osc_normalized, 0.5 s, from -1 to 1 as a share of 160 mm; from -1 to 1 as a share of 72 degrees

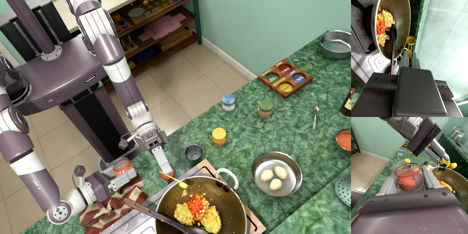R 539 4 286, -11 96 -26, 88 22 43, 63. L 635 106 309, 94 -14 -33, 32 -8 94, 10. Base. Camera 1008 33 1050, -56 22 -80, 55 82 -16

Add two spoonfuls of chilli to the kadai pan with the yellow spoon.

[0.000, 0.000, 0.000, 0.000, 0.000, 0.000, -0.16, -0.437, 0.112, -0.304, 0.411, 0.008, -0.150, 1.00, 0.000, 0.000, 0.000]
